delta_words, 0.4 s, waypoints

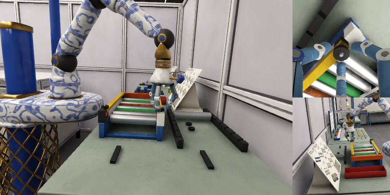R 64 163 666, 1 100 0, -99 1 -16, 40, tips 0 -28 146, 24 14 147, -24 14 147. Base. Camera 286, 1 19 98, 100 -4 0

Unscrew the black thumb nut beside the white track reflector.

R right 0 cw 6 close 1t500500500i499499500m502499500
